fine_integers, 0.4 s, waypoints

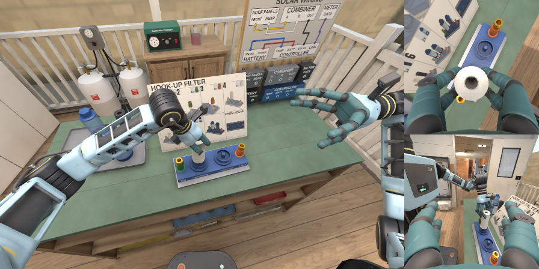R 391 -264 1235, -9 99 -7, 99 9 6, 112, tips 19 -66 131, 19 66 131, -19 66 131, -19 -66 131. L 466 2 1048, 25 -30 -92, -77 -64 0, 31, tips 19 23 130, 19 -24 131, -19 -24 131, -19 25 131. Base. Camera 131 -4 1486, 65 -2 -76, -3 -100 0
39099,-26404,123479,-11602,-13440,-11535,11170,1857,-6589,13114,1857,6571,13121,-1857,6571,13121,-1857,-6574,13119,46610,156,104759,26429,-12461,5439,3140,1904,2323,13035,1857,-2438,13086,-1857,-2401,13072,-1857,2451,13053,0,0,0

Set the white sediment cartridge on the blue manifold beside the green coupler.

39085,-26305,123505,-11603,-13455,-11532,11170,1857,-6583,13117,1857,6567,13122,-1857,6567,13123,-1857,-6567,13122,46447,154,103473,26366,-12511,5472,1646,1886,1418,12810,1857,-902,12635,-1857,-886,12616,-1857,981,12615,-30,-8,1
